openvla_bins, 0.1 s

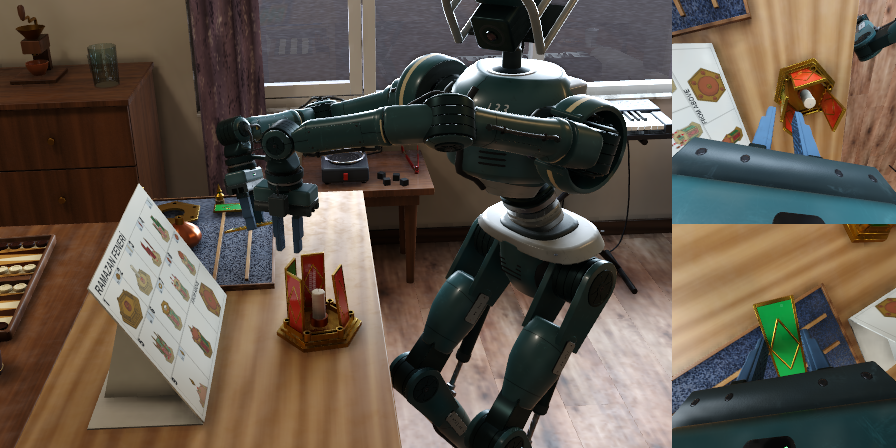R -179 -2 1884, 22 97 8, -27 14 -95, 45. L -88 39 1591, 4 91 42, 94 11 -33, 24. Base. Camera 880, -3 -91 -42

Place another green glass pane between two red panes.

136 127 119 117 146 119 80 130 115 130 128 138 132 56 128 128 128
